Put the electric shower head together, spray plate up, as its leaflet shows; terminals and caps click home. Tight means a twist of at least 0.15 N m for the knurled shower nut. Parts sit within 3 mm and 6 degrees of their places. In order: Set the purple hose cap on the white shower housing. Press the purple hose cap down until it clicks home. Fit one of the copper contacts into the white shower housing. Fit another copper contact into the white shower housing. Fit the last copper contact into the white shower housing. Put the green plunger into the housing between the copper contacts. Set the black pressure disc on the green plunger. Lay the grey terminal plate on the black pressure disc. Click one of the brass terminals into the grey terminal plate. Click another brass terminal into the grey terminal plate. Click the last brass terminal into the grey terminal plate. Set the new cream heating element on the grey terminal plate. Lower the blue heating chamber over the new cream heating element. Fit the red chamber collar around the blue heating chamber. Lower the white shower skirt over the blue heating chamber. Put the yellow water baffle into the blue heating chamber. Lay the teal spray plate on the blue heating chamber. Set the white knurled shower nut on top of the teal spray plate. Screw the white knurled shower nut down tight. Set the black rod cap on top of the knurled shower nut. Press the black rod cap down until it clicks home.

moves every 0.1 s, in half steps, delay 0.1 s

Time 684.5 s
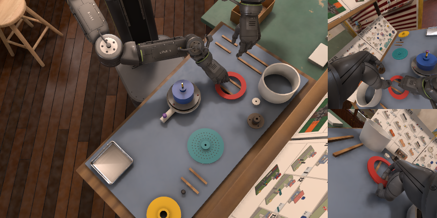C568 R528758383515599497573487433007t514524591i515551592m506538553r492536547l482535543e430704388 L536700381475597494483502599026t513487604i513435605m505463562r492466556l482467550e562676478

hold
hold
L497500500
hold
Rt499503498i501494497
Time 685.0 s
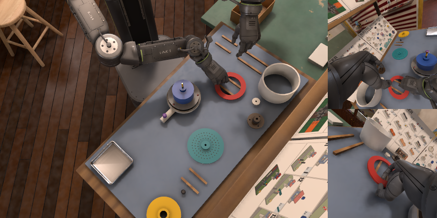C568 R528759383515599497573487433007t514524591i515551592m506538553r492536547l482535543e430704388 L536700381475597494483502599026t513487604i513435605m505463562r492466556l482467550e562676478

Rt500501499i501498499
Rt500499500i500501500
Rt500498500
Rt499497500i499502500
Rt499497500i499503500
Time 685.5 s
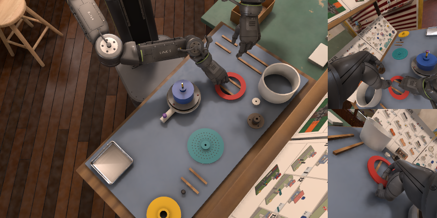C568 R528759383515599497573487433009t514523591i515552592m506538553r492536547l482535543e430704388 L536701381475597494484502599026t513487604i513435605m505463562r492466556l482467550e562676478

R498496501t499495500i499507500m500500501r500500501l500500501
R497482502t500491500i499512499m500499505r500498503l500499503
R497464502t500492500i499511499m500500505r500499505
R497438500t500496500m500500505r500499503l501499504
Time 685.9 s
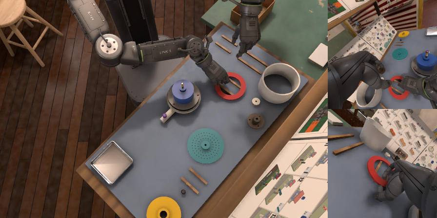C568 R528759383515599497573487433018t513517591i514559592m506537555r492535549l482534544e430704388 L536701381475597494483502599026t513487604i513435605m505463562r492466556l482467550e562676478

R497424500t500499500m500500505l501499503
R498426501r500500502l501499503
R497440502e500468493
R497464502e499478496
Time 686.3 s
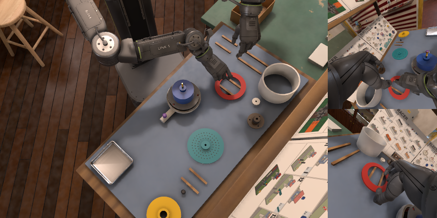C568 R528746383515599497573487433026t513513591i513566591m506537562r492534553l482533549e429697385 L536701381475597494484502599026t513487604i513435605m505463562r492466556l482467550e562676478

Rr500500502l500500501e500484497
R497494500
hold
hold
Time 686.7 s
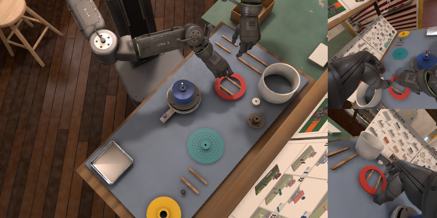C568 R528743383515599497573487433026t513513591i513566591m506537562r492534555l482532550e429695385 L536701381475597494483502599026t513487604i513435605m505463562r492466556l482467550e562677478

B501500501
B505496509
B512489525
B520482542
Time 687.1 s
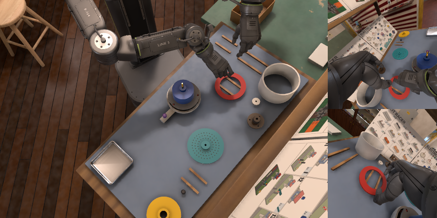C568 R529743383515599497573487433026t513513591i513566591m506537562r492534555l482532550e430695384 L537700381475597494483502598026t513487604i513435605m505463562r492466556l482467550e562677478

R496500495502500499500 B528477555
R498500497 B533474563
B534473566
B532474564
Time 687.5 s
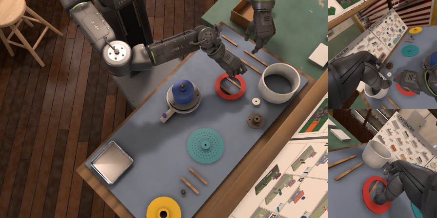C568 R541743384516599500583487445026t513513591i513566591m506537562r492534555l482532550e444695371 L550701384477597490468502595026t513487604i513435605m505463562r492466556l482467550e560677483

B528477556
B521483543
B513490526
hold
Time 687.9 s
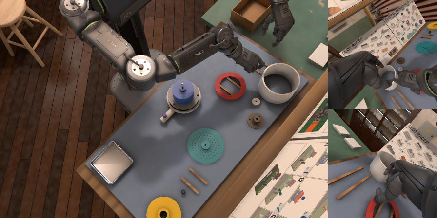C568 R556743388515599503591487461026t513513591i513566591m506537562r492534555l482532550e463695358 L565701389478597486452501587026t513487604i513435605m505463562r492466556l482467550e557677490

hold
hold
hold
hold
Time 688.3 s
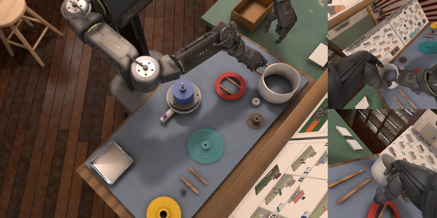C568 R557742390515599502591487461026t513513591i513566591m506537562r492534555l482532550e463695358 L565700391479597486451502587026t513487604i513435605m505463562r492466556l482467550e557677490

hold
hold
hold
R490488497t500499500i499501500
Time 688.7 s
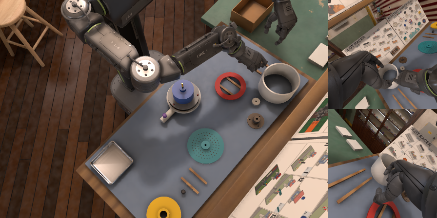C568 R557743389515599503591487461026t513513591i513566591m506537562r492534555l482532550e463695358 L565701390479597486451502587026t513487604i513435605m505463562r492466556l482467550e557677490

R483480490t500498500i500502500
R474466485i500502500
R467458480
R468458481
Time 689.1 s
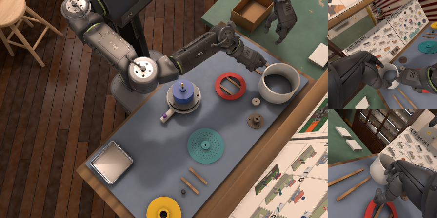C568 R555740388515599503591487461028t513511591i513568591m506537562r492534555l482532550e462694356 L565701390479597486451502587026t513487604i513435605m505463562r492466556l482467550e557677490

R475468486
R486480491
R492490496
hold
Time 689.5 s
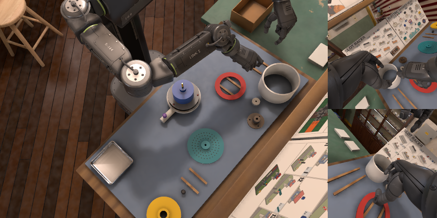C568 R551734385515599503591487461029t513511591i513568591m506537562r492534555l482532550e458691352 L565701390479597486451502587026t513487604i513435605m505463562r492466556l482467550e557677490

hold
hold
Le497476500
Le495458504
L497498500e491438504
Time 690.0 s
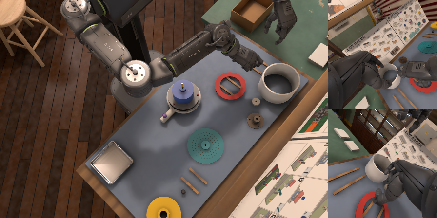C568 R551734385515599503591487461029t513511591i513568591m506537562r492534555l482532550e458691352 L565701390479597486451502587026t513487604i513435605m505463562r492466556l482467550e556676490

Le488436504
Le486436501
Le483436498
Le481434494
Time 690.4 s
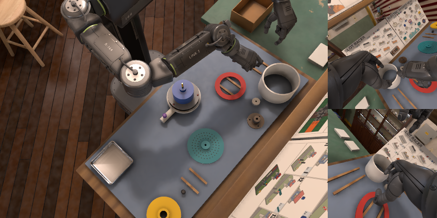C568 R551734385515599503591487461029t513511591i513568591m506537562r492534555l482532550e458691352 L565701390479597486451502587026t513487604i513435605m505463562r492466556l482467550e555665491

Le481442494
hold
hold
hold
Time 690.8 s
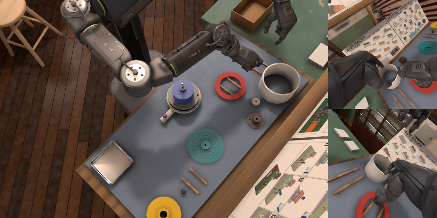C568 R551734385515599503591487461029t513511591i513568591m506537562r492534555l482532550e458691352 L565701390479597486451502587026t513487604i513435605m505463562r492466556l482467550e551655491

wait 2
Rt500498503i499502504
Rt502493510i499509511
Rt500486512i499516512
Rt499483508i501514507
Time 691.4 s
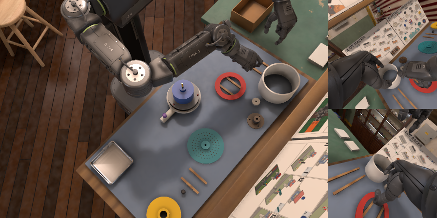C568 R551734385515599503591487461034t514508595i512572597m506537562r492534555l482532550e458691352 L565701390479597486451502587026t513487604i513435605m505463562r492466556l482467550e551655491

Rt499487503i501510501
hold
Rt500497500
hold
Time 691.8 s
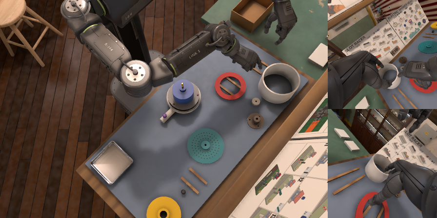C568 R551734385515599503591487461061t513490603i513589603m506537562r492534555l482532550e458691352 L565701390479597486451502587026t513487604i513435605m505463562r492466556l482467550e551655491

Rt500505501i500494502 L496500501
R491504492503498500500t500511501i500487502 L491510502500494500500
R483512478506496501500t500512501i500484501 L482526503500486500500
R470524457511492502500t500512500i500488500 L471550504500476500500
R459534439515488504500t500511500i500489500e441516462 L461572505498466501500e504510495
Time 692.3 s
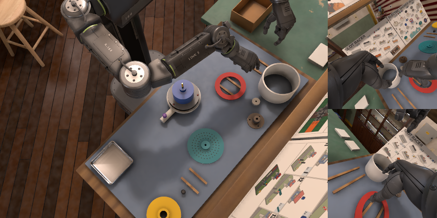C568 R550735384515599504592488462044t513500605i513576606m506537562r492534555l482532550e456691351 L565703390479597486448502586026t513487604i513435605m505463562r492466556l482467550e551655491

R447544423518484504500t500510500i500495500e427518457 L451588505500458503500e512528489
R442552413521482504500t500505500i500496500e421518459 L449594506500454503500
R442552413524484505500t500503500i500498500 L449596506497452502500
R445548417522486503500t500501500i500496500 L449596506497452502500
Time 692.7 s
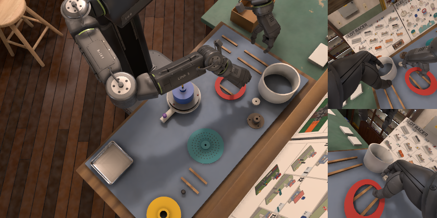C568 R542742372511598515595494469028t513511605i513567605m506537562r492534555l482532550e445694343 L558717391482596481430501572026t513487604i513435605m505463562r492466556l482467550e552657490

R455538434517488502500t500499500i500499500 L448598507497452502500
R465528451512490503500t500501500 L448596507498452501500
R480516473 L450596507498452501500e504550429
L452592506498454501500e498552421
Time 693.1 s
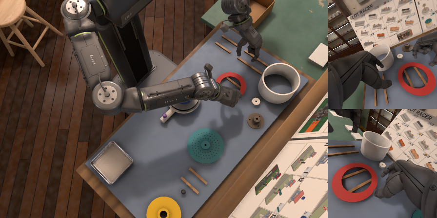C568 R534750359508596527597499476026t513512605i513565605m506537562r492534555l482532550e435698339 L549734392487596475413501549026t513487604i513435605m505463562r492466556l482467550e555665482

R496502498 L459578506498462501500
R498500501500500500500 L468560504498470501500
L481536504498482501500
R498498501
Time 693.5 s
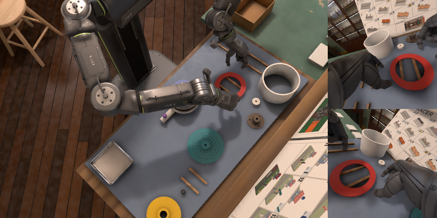C568 R533751358507596528597500477025t513513605i513565605m506537562r492534555l482532550e434698339 L542750392493596472403500525026t513487604i513435605m505463562r492466556l482467550e554674469

L495504504500496500500
hold
hold
hold
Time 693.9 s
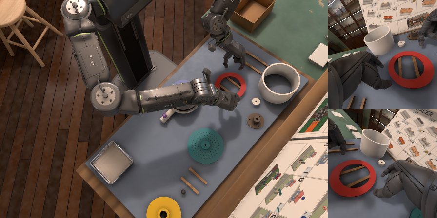C568 R533751358507596528597500477025t513513605i513565605m506537562r492534555l482532550e434698339 L541751392494596471402500522026t513487604i513435605m505463562r492466556l482467550e554675469

hold
R498500504
R499500506 L501498502
hold
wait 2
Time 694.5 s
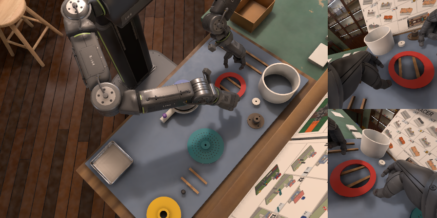C568 R533751358507596528597500477025t513513605i513565605m506537562r492534555l482532550e434698339 L541751392494596472402500522026t513487604i513435605m505463562r492466556l482467550e554675469

R498508501 L498508504
R498516501 L498518504
R498524501 L498526504
R498526501 L497530502
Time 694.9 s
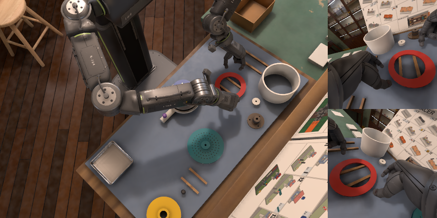C568 R533753358506596528597500477025t513513605i513565605m506537562r492534555l482532550e434699339 L541753393494596471402500522026t513487604i513435605m505463562r492466556l482467550e554676469

R498524504 L497526500e498512487
R498520507 L498518497
R500510510 L497510492
R501504514 L494504489
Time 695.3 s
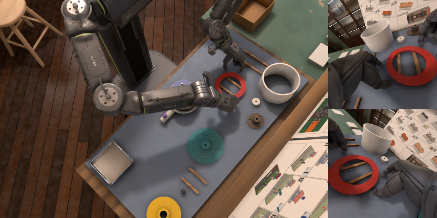C568 R533757359506596529597500477025t513513605i513565605m506537562r492534555l482532550e434701340 L541757392494596472402500522026t513487604i513435605m505463562r492466556l482467550e554678467

R503500518 L495500486
R502498516 L496498488
R501498512 L496498491
R502494509 L496496495
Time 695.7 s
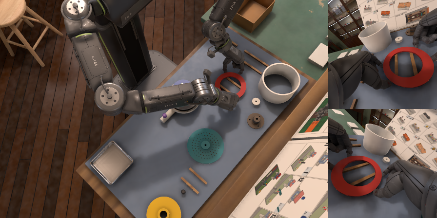C568 R534757361507596528597500477026t512513605i512566605m506537562r492534555l482532550e435702341 L541757390494596472402500522026t512487604i513434605m505463562r492466556l482467550e554679465

R500482507 L498482497
R499464506 L498464497
R499438506e501466492 L496436498t502499500
R499414506t502500500 L497414500e499446518
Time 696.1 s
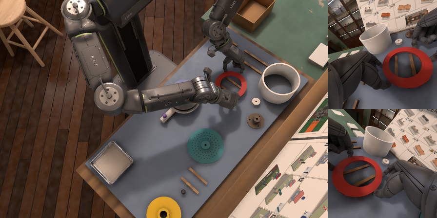C568 R534752361507596528597500477026t511513605i512566605m506537562r492534555l482532550e435699340 L541752390494596472402500522027t511488604i512434605m505463562r492466556l482467550e554676466

R499396506t503500500i502499500 L497396500t503499500e497436522
R496386505 L496386498500502500500e490420520
R494386505 L492388499e484414515
R488394504 L488394497i502502500e480418513
